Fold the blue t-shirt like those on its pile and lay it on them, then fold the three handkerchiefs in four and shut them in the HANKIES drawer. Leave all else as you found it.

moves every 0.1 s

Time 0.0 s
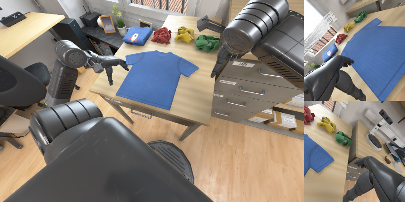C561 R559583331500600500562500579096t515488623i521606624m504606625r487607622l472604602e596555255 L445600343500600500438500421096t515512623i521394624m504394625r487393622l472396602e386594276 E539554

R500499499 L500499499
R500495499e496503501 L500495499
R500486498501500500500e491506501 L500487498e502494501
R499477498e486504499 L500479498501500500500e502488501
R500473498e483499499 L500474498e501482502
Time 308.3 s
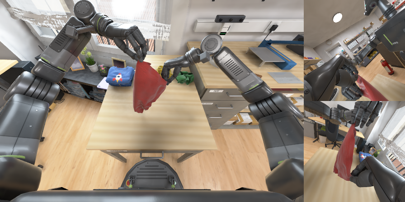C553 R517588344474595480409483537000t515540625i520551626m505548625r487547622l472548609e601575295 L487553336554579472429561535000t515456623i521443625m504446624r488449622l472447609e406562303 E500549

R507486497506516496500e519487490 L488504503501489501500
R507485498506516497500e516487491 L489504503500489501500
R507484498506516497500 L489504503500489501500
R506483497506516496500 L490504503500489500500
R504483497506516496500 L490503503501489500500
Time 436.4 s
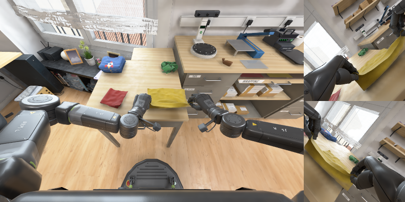C553 R554617336482584551472446579000t516542622i521556625m504556625r488553622l473554609e633564254 L495618337514584552476554419000t514458626i521447626m503451626r488453622l473451609e403578299 E500549

R499492523490501497500m500499500 L500492524490500502500t503478492i499516494e500479507
R499496523489501496500i500497499 L500496523489501503500t502477492m501506497
R499497523488500495500e491487527 L500497524488501504500t503475490i498516493m501507496
R499498523487500495500t501506499i500496499e489483529 L500497525487501504500t502475490
R500498524487501496500t501508497i500495498m500498499 L500498525487501504500i494514494
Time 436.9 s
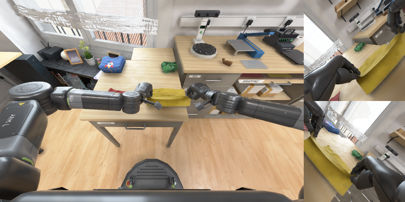C553 R554616348489594532469466589000t515542623i521556625m504556625r488553622l473554609e629558266 L495616349509594533473534410000t516455625i528451625m503453625r488453622l473451609e405567303 E500549

R500499524487501496500t501510497i500494498m500497499r500499500l500499500 L499498525487500504500i492512495m502506497
R500499524487501495500t501512495i499492497 L500499525487500504500
R499499523487501495500t501509497i499493498 L500499524487500504500i499517493
R499500522486501495500t501511496i499491497m500497499r500499500 L500500522487501504500e517485509
R499502522486501495500t502513495i500490497l500499500 L500502522486501504500e520487509
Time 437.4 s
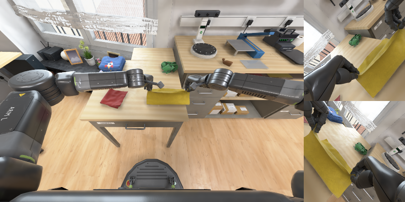C553 R555617360497600508469491595000t515543623i521556625m504554624r488552622l473553609e620550281 L495617361502600509470509405000t515454625i525447627m504451627r488453621l473451609e412559307 E500549

R499505522485501495500t502515494i500489496m501496498 L500505523486501504500e523492509
R499510521485501495500r500499500 L500509522485500504500
R499513520485501495500t501513495i499490496l500499500 L500513520485500505500
R499514517486501495500t501514494i498489496 L501514518486501505500
R499514515486501495500 L501515516486501505500
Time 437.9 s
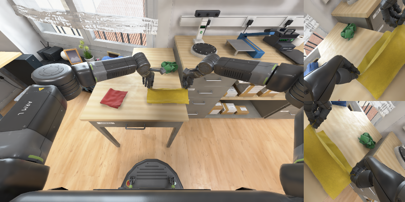C553 R555623370506598481471520593000t516544623i521556625m505554624r488550622l473552609e605549296 L495622372493598481470480407000t515453625i525448626m504451627r488453621l473451609e427559311 E500549

R499514513487500496500 L500515513487500505500
R499514511487500496500 L500515511488500504500
R500513508490500496500 L499513508490500503500
R499510505493500497500 L499510505493500503500
R499504501496500498500t502512495i500490496m500497499 L499505501496500502500
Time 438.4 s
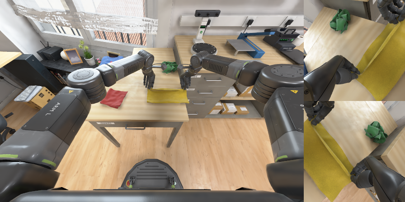C553 R555630375512591461473541587000t515544623i520556626m505554624r488550622l473552609e590555305 L496630376487591461471459413000t515453625i525448626m504451627r488453622l473451610e447564312 E500549

Rt501506498i500493498m500498500
R500498499t501504499i500494498m500499500
Rr500499500
Rm500498499l500499500
hold
L499498498
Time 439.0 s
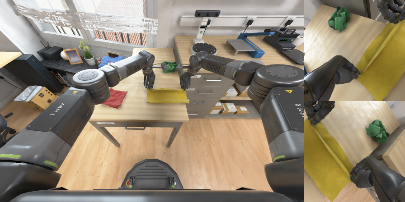C553 R555630375513591460473542586000t515544623i521556626m504554625r488549622l473551609e589555305 L496630376486591460472458414000t514453624i526448626m504451627r488453621l473451609e449564312 E500549

R499498498
Re498497501 L498498498
hold
hold
hold
hold
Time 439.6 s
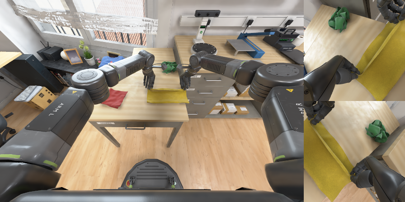C553 R555630375513591460473542586000t515544623i521556626m504554625r488549622l473551609e589554305 L496630376486591460472458414000t514453624i526448626m504451627r488453621l473451609e449564312 E500549

R500499498
R499499496 L498498497 B502499500
R498499495 L497498495 B504499500
R498499494 L497499494 B505498500
R497499492 L497500492 B507497500
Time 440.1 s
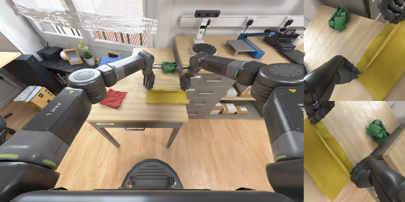C553 R555630373513591460473542586000t515544623i521556626m504554625r488549622l473551609e590554305 L495630375486591460472458414000t514453624i526448626m504451627r488453621l473451610e446564312 E500549

R496498490 L496499489 B509497500
R496498489 L496498488 B510497500
R496499488 L494499488 B511496501
R495498486 L494499486e484496500 B513495501
R495499485 L495499485 B514495500
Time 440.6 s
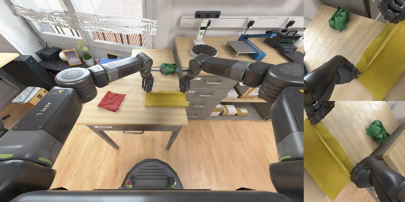C553 R553630367513591460473542587000t515544623i521556626m504554625r488549622l473551609e594552302 L493630368486591460472458414000t514453624i526448626m504451627r488453621l473451609e437563311 E500549

R495499484 L495499485 B515495500
R494499483 L494499484 B515494500
R494498483 L493499483 B515494501
R494498483e505495497 L494499483 B515494501
R494498483e505493496 L494498483 B515494500
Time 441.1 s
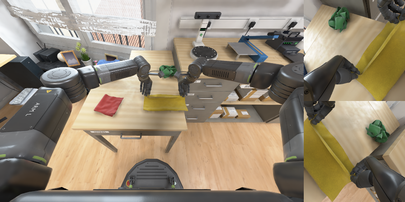C553 R550630359513591460473542587000t515544623i521556626m504554625r488549622l473551609e598550300 L490630360486591460472458414000t514453624i526448626m504451627r488453621l473451609e428562310 E500549

R494499484500501500500 L494498484 B515494500
R495500485 L494499485 B515495500
R495499485 L494500485 B514495501
R495498486 L494499486 B513495500
R495498486 L495499487 B512496500
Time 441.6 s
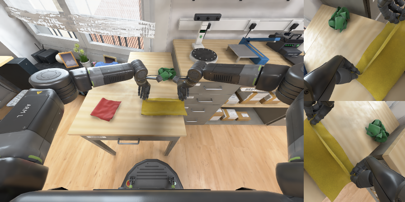C553 R547630351512591460474542587000t515544623i521556626m504554625r488549622l473551609e601549298 L488630353486591460472458414000t514453624i526448626m504451627r488453621l473451609e421561309 E500549

R496498488 L496498488 B511496500
R497499490 L496499490 B509497501
R497499492 L497499492 B508497501
R498499493 L497499493 B506498500
R498499495 L497499495 B504499500
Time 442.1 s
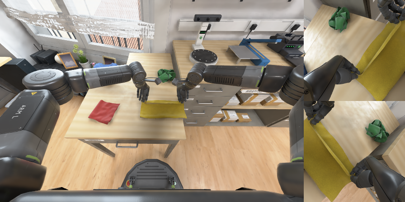C553 R546630347512591460474542587000t515544623i521556626m504554625r488549622l473551609e603548297 L486630349486591460472458414000t514453624i526448626m504451627r488453621l473451609e418561308 E500549

R499499496
hold
hold
L500499499
hold
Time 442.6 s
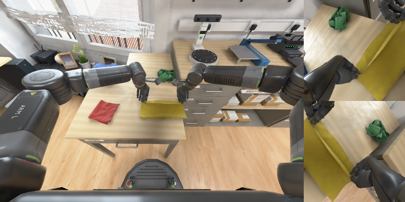C553 R546630347512591460474542587000t515544623i521556626m504554625r488549622l473551609e603548297 L486630349486591460472458414000t514453624i526448626m504451627r488453621l473451609e418561309 E500549

hold
hold
R499503503498501499500 L500503502498499501500
R499506506495501498500 L500506505495499501500
R499507507494501498500 L500507506494499501500
R499505507494501499500 L500506506494499502500
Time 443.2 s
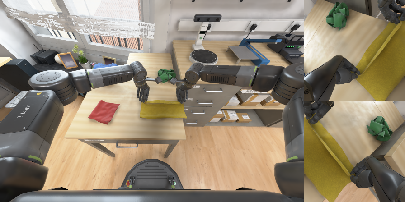C553 R546633349514588454476548584000t515544623i521556626m504554625r488549622l473551609e599550300 L487633350486588455473452416000t514453624i526448626m504451627r488453621l473451609e421563309 E500549

R500504505494501499500 L500504504494499502500
R500502504494501498500 L500502503494499501500i494515494
R499499503t500502499i500495498m500499499r500502500l500502500 L499499503496499501500t502486494i495511495m501504496r499497500l499498500
R499497502498500499500t500497500i500499499m500502500r500506500l499506500 L499498502t501494498i496507498m501503498r500498500l500499500
R500497501t500491501i500503499m500505500r500508500l500508500 L498497502t502507500i498496500m500493500r500492500l500494500
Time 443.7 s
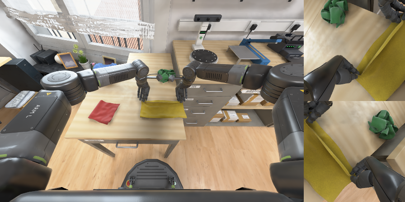C553 R546634351514583447478555580000t515543623i521556625m504554625r488551622l472553609e595552303 L487634352484583447476445420000t513453624i523447626m504450626r487452621l472450609e427564310 E500549

R500497501t500493501i499502500m500504501r500507500l500506500 L498497502499500500500t502504501i498502499m500500499r500498500l500497500
R500497502t500490501i500507500m500506500r500508500l500507500 L499497502500500500500t503509500i498497499m500494499r500494500l500494500
R499497503501500500500t500496500i500503500m500503500r500505500l500505500 L500497502t504504500i499498499m500500498r500499500l500498500
R499497503t500494500i500506500m500506500r500507500l500508500 L500497503502500500500t504508499i499492497m500494499r500493500l500495500
R499497503502500500500t500498500i500502500m500503500r500503500l500504500 L500497503502500499500t501502500i500496499m500499500r500498500l500498500
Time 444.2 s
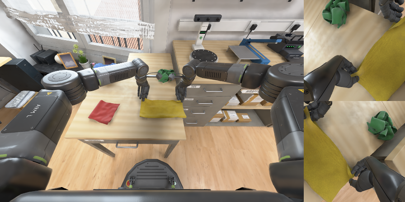C553 R546633353515584447478555581014t515532624i521561625m504561625r488562622l472563609e594552303 L486633354484584447476445420002t516462625i520445625m504445625r488446621l472444609e427564311 E500549

R499497503t500494500i500506500m500506500r500506500l500507500 L500497503t499505500i500493500m500494500r500493500l500494500
R500497504502501501500t500497500i500502500m500503500r500502500l500503500 L499497504502500499500l500494500
R500496506503500501500t500494500i500505500m500505500r500505500l500505500 L499496505503500499500t499508500i500492501m500490500r500491500l500490500
R500495507504500501500t500497500i500502500m500502500r500502500l500502500 L499495506504500499500t500502500i501498501m500497501r500497500l500497500
R499493506505500501500t500495500i500505500m500505500r500505500l500505500 L499493506505500499500t500506500i501494501m500494501r500494500l500494500
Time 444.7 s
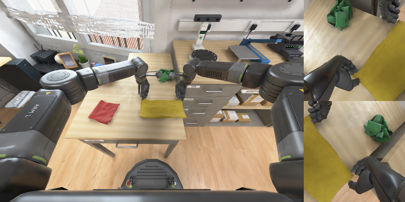C553 R546632356513586451477551583027t515526624i521568625m504568625r488568622l472570609e594551303 L486632357486586451475449418019t515470625i521436625m504436625r488436621l472434610e427563311 E500549

R500491504506500502500t500497500i500503500m500503500r500503500l500503500 L499492505505500499500t500508500i500493500m500493500r500492500l500492500
R501488501508497503500t500497500i500503500m500503500r500503500l500503500 L498490503508502497500
R502485499511494504500i500502500r500502500e518489488 L498487502511503496500t500505500
R505481497513492504500m500501500 L497483500512504496500
R506480496514492505500t500499500m500501500l500501500 L497481499512504496500
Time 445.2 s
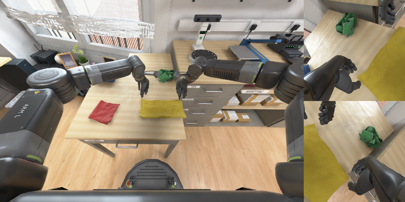C553 R547626358511594467469535588034t515522624i521572625m504572625r488572622l472574609e602547298 L486626360488593466470464412033t515477625i521429625m504429625r488428621l472426610e420561309 E500549

R507484496514492505500 L497482499512504495500e479491494
R508487497513492505500t500498500i500501500m500501500r500501500l500502500 L496483499511504495500l500501500
R508492496511491506500 L494484498509505496500
R507497496511491508500i500502500m500501500r500502500 L493485497508506496500t500499500m500501500r500501500
R508500493510490508500m500501500 L490486496508507495500t500499500
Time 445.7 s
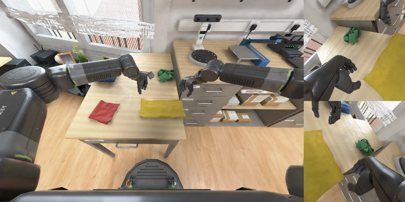C553 R551621357504599491452510587037t515521624i521573625m504573625r488574622l472576609e615548287 L484618360494599485460484410034t515478625i521429625m504429625r488428621l472427610e409557305 E500549

R509500491510490508500t500499500m500502500l500501500 L487487495508507495500i500501500
R509501489510489508500m500501500 L484488494507507495500
R509502488509489508500t500498500i500501500m500501500r500501500l500502500 L482488493507507495500l500501500
R509503486509490509500 L479488493507507495500
R509503485510490509500i500501500m500501500r500501500 L478489492507507496500t500499500i500501500m500501500r500501500
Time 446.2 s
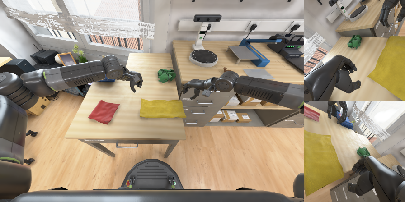C553 R555622353489599508436487576040t515519624i521575625m504574625r488575622l472577609e625553275 L476612358502600500447500415032t515477625i521430625m504430625r488429621l472427610e394557297 E500549

R510505484510490508500i500501500m500501500 L476489491507507496500
R511507483510490508500t500498500i500501500m500502500r500501500l501501500 L474489490507507495500e470497473
R511509482510489508500i500501500 L472490490507507495500
R511510482510490507500 L472492490507506496500
R507506489506494505500 L482495493504504497500
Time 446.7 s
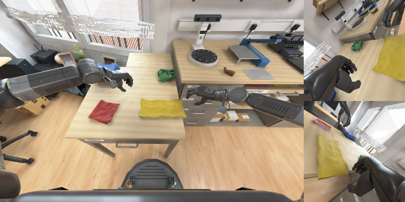C553 R560626345472594522427465559044t514517624i521576625m504576625r488576622l473579609e631562260 L463607354510599512438516423030t515476625i521431625m504431625r488430621l472428610e380556283 E500549

R503501496
R500499500501499500500
L500500500500500500500
hold
R498499498499499500500i500501500r500501500l500501500
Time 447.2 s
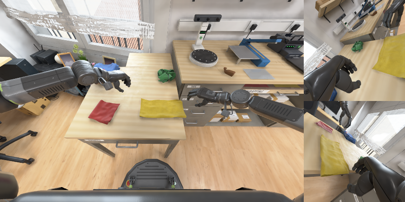C553 R561626344470593523427462557044t514517624i521576625m504577625r488576622l473579609e632564258 L461606354511598513437518424030t515476625i521431625m504431625r488430621l472428610e378556281 E500549

R490499496498494497500
R483500494497489494500m500501500
R479500494497486492500r500501500e492495521 L500499500
R481501494497486492500t501499500i500501500m500501500r500501500l500501500e491495522
R483502495496486492500
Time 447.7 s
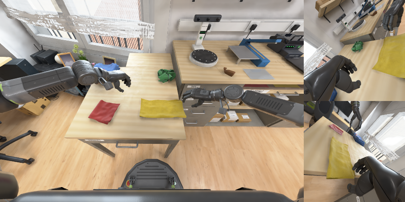C553 R554627341476596514414473544045t515517624i521577625m504577625r488578622l473580609e629562266 L461606354511598513437517424030t515476625i521431625m504431625r488430621l472428610e378556281 E500549

R484504495496486493500t500498500i500501500m500501500r500501500
R485503497496486493500
R487504498497486493500i500501500m500501500r500501500l500501500
R488505500498489493500r500501500
R489507500499492495500t500499500i500501500m500501500r500502500l500501500
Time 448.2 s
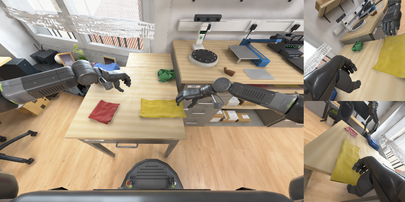C553 R547630340487599503403487523048t515515624i521578625m504579625r488579622l473581609e622563277 L461606354511598513437517424030t515476625i521431625m504431625r488430621l472428610e378556281 E500549

R491508500499493495500i500501500r500501500l500501500
R494510500499493496500
R497510500
R499510499500499501500
R500509499501500502500
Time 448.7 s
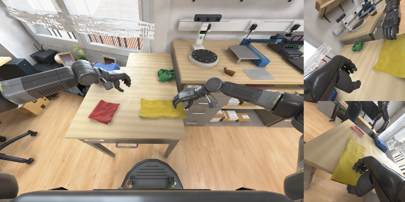C553 R544636340492600501401492514050t515514624i521579625m504579625r487580622l473582609e618565282 L461606353511598513437518424030t515476625i521431625m504431625r488430621l472428610e379556281 E500549

R501508499501500503500i500501500
R502506499501500505500
R504504499501500508500t500499500m500501500r500501500l500501500
R506504498501500509500
R509505499501500509500e504509491
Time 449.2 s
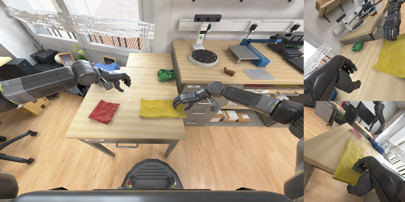C553 R545638340481598503403481513051t515514624i521580625m504581625r487580622l473582609e620570279 L461606354511598513437518424030t515476625i521431625m504431625r488430621l472428610e379556281 E500549

R511504499501500509500
R511503499501500509500
R507502498
hold
R501499499500500500500m500497500
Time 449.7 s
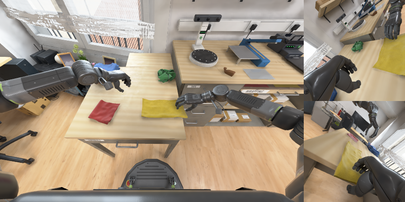C553 R548640340469595504406469513052t515514624i521580625m504582625r487580622l473583609e621574275 L461606354511598513437517424030t515476625i521431625m504431625r488430621l472428610e378556281 E500549

hold
Rm500497500
hold
R500500499m500497500
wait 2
R501503499501500506500t500499500i500501500m500498500r500501500l500501500
R502505500502500513500t500498500i500502500m500499500r500502500
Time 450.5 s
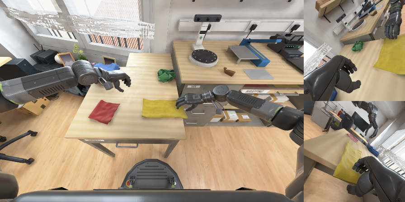C553 R548640340466594505407466512051t515514624i521580625m504580625r487581622l473583609e621575275 L461606354511598513437518424030t515476625i521431625m504431625r488430621l472428610e379556281 E500549

R503506500502500516500l500501500e495527490
R502506500502500517500m500501500l500501500e492530490
R501506500502500517500l500501500e490530491
R501505500502501517500t500499500i500501500m500501500r500501500l500501500e489530492
R500503500502501517500m500501500l500501500e487529493
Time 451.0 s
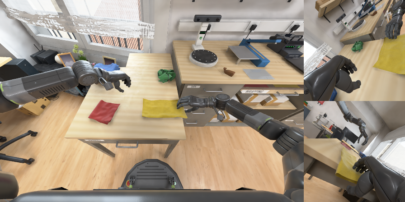C553 R548642341440579508421439511055t515512624i521582625m504581625r487582622l472585609e617590270 L461607354511598513437517424030t515476625i521431625m504431625r488430621l472428610e378557281 E500549

R500502500503500516500
R498501500503500513500m500501500e485522498
R495501500502500511500l500499500
R492501500501500510500
R491500501501500509500i500499500r500499500e484516501
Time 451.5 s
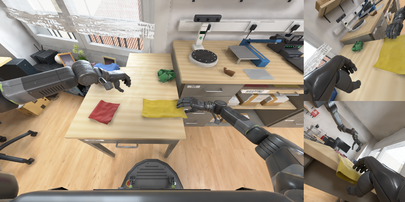C553 R546643341423563511438422508056t515511624i521582625m504582625r487583622l472584609e610600269 L461606354511598513437518424030t515476625i521431625m504431625r488430621l472428610e378556281 E500549

R492500501501500509500t500501500e484517501
R494500500501500509500t500503500i500497500m500497500r500497500l500498500e485514501
R497499499501500506500t501506500m500499500e490509501
R500497499501500503500t500502500m500498500
R502496499500500502500t500502500i500499500r500497500l500497500e497504499
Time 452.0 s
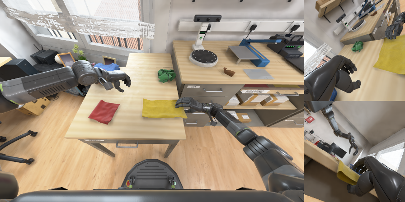C553 R544643342416552512448415507050t515515624i521580625m504581625r487580622l472582609e604606269 L461606354511598513437518424030t515476625i521431625m504431625r488430621l472428610e379556281 E500549

R503495499t500507500i499495500m500497500r500496500l500496500e497504498
R504495499500500501500t500503500i500496500m500495500r500496500e498504498
R504494499501500502500t500503500i500498500m500499500r500496500l500496500e499503498
R504495499t501509499i500495500m500497500r500495500l500495500e499503498
R504495499t501512498i500494499m500497499e499502498
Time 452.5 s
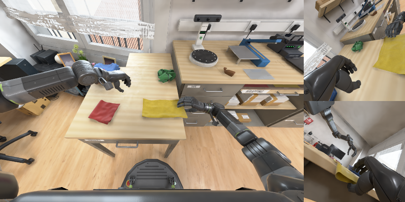C553 R546640341414550512451413507041t515520624i521575625m504577625r487575622l472576609e603608268 L461606354511598513437517424030t515476625i521431625m504431625r488430621l472428610e379556281 E500549

R503495499t501516497i500491499m500494499r500497500l500497500e500501498
R503496499t499498501i500498500m500496500r500496500l500497500e500501498
R503496499t499496502i500498501m500496501r500496500l500496500e499502498
R502496499t499497502i500498501m500497501r500495500l500495500e498503498
R501496499m500496500e498503498
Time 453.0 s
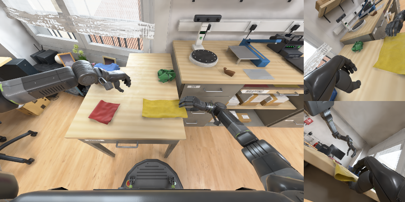C553 R547639341414550512451413507029t515526624i521569625m504571625r487568622l472570609e603609267 L461606354511598513437518424030t515476625i521431625m504431625r488430621l472428610e379556281 E500549

R500496499t500504500i500495500m500495500r500495500l500495500e498503498
R500496499t500504500i500496500m500495500e498503498
R499496499t500504500i500495500m500495500r500495500l500495500e498503498
R499497499t500504500i500496500m500495500e498503498
Rt500501500i500499500m500499500r500495500l501495500e497503499
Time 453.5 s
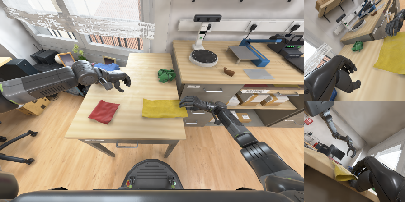C553 R547637341414550512451413507016t515532624i521562625m504563625r487562622l472564609e602611265 L461606354511598513437517424030t515476625i521431625m504431625r488430621l472428610e379556281 E500549

Rt501507498i500496499m500498499r500495500l501495500
Rt500501500i500499500m500499500r500498500l500498500
R500498499t501508498i500495499m500497499r500497500l500497500
Rt501510497i500494498m500496499
R500499499t501517494i499491497m500495498e497502499
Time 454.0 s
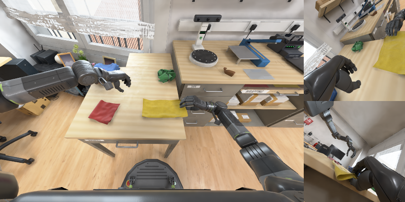C553 R547637341414550512451413507006t516538623i521557624m504560624r487557622l472559609e601611265 L461606354511598513437517424030t515476625i521431625m504431625r488430621l472428610e378556281 E500549

Rm500496499r500498500l500498500e496503499
Ri499495498m500497499
Rt502507497i500495498m500499500
Rt501502500i500497500m500500501r500499500l500499500
Rt501500501i500498500m500501501
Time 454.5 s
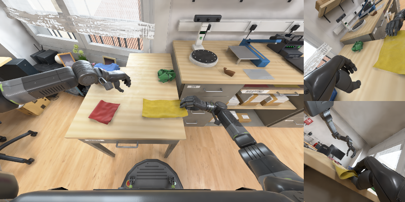C553 R547637341414550512451413507000t515543622i521556624m504557624r487555622l472557609e600612265 L461607354511598513437517424030t515476625i521431625m504431625r488430621l472428610e379556281 E500549

R501499499r500499500l500499500
Rt501502499i500497499m500499500r500498500l500498500
hold
Ri500496499
R500498499
hold
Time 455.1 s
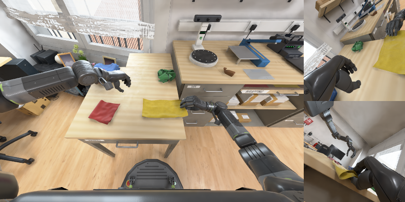C553 R547637341414550512451413507000t515541622i521555625m504556624r487553622l472554609e600612265 L461607354511598513437517424030t515476625i521431625m504431625r488430621l472428610e379556281 E500549

R500498499
hold
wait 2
R498493499500500497500 L497499500500501500500t500499500r500501500l500501500
R496488499500500495500 L494498500r500502500l500502500
R494482499500500493500 L491497501500502500500t500495499i500502500m500501500
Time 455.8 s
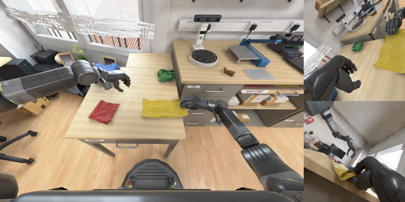C553 R547635341416553512448415507000t515541622i521555625m504556624r487553622l472554609e602611264 L460606354511598513436517425030t515476625i521431625m504431625r488431621l472428610e378556281 E500549

R492480499500499491500 L490497502500503500500t500498500m500502500l500502500
R490478499500499490500 L489498503500503500500t500496499m500501500r500501500
R489480500500500490500 L489498503500503500500t500492498i500504499m500503499r500502500l500502500
R489481500500500490500 L489498502500503501500t500499500i500501500m500501500
R488482500500500490500 L489498502500504501500t500495499i500503499m500502499r500502500l500502500
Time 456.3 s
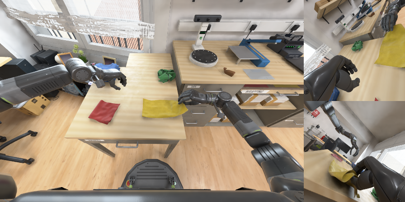C553 R542626342427567511433426507000t515541622i521555625m504556624r487553622l472554609e609605263 L455606356512599512432517429019t515468623i521435625m504433625r488433621l472431610e377556279 E500549

R486483499500500489500 L488498502500503500500t500503501i500499500m500499500
R484483499500500489500 L488498502500503500500t500496500i500502500m500501500r500501500l501502500
R483484499500500489500 L489497502500503500500t500502501i500499501m500501501r500501500
R481486499500499489500e505484513 L490497502499503500500t500499500m500500501r500502500l500502500
R481488499500499489500 L489498502499503501500t500493498i500504499m500503499
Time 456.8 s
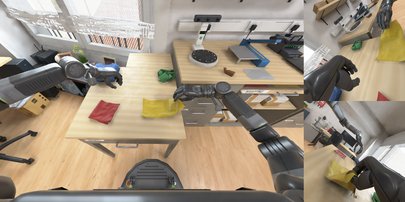C553 R534618342442581510420441506000t515541622i521555625m504556624r487553622l472554609e612598268 L449605357512599511428516433019t515469624i521434625m504434625r488435621l473433610e376556277 E500549

R481490500501500489500t501504499 L489498502500504501500t500501500i500501500m500501500r500502500
R480494500501500488500 L489498502500503500500t500497499i500503499m500502499
R480496499501499487500 L489498502500503500500t500503502i500500501m500501501r500501500l500502500
R479496499500499487500 L488498503500503501500t500501500m501500500r500501500
R478497499500499487500t501505499i500496499m500499500 L489498503500503500500t500496499i500503500m500501500r500502500
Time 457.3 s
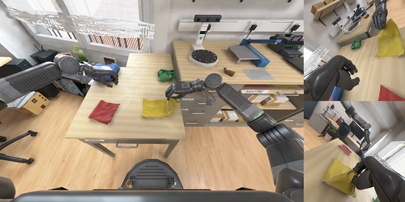C553 R524616342461592510408461505000t515542622i521555625m504556624r487553622l472554609e610592277 L443605359512599510424515437015t515467624i521437625m504436625r488437621l472436610e375557276 E500549

R478497500501499486500t501504499i500497499 L489498502500503500500t500501500i500501500e499498499
R479498500501499486500r500499500l500499500 L489498502500503500500t500496499i500503499m500502500r500502500l501502500
R479498500501499486500i500496499 L489497502500503501500t500503501i500501500
R479498499501499486500 L490498502499503501500t500501500m500499500
R480499499501500487500 L492498502499503500500t500496499i500503499m500501499
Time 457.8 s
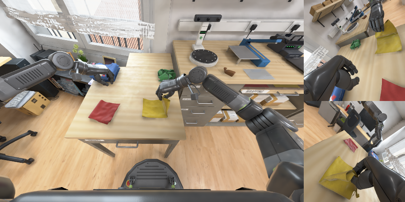C553 R514616342486598511401485503000t515542623i521555625m504555624r487552622l472554609e602587290 L437604360512599508420514441012t515466624i521440625m504437625r488440621l473438610e375557276 E500549

R480502499501500487500 L494498501500502500500t500501501i500499500m500501500
R481505499500499486500r500499500 L497498500t500495499i500503499m500502500
R481507499500499486500 Lt501490497i500505499m500503500
R482509500501499487500 Lt500501501i500500501m500501501
R483510499501499487500e472490517 Lt500501500i500498500m500500501
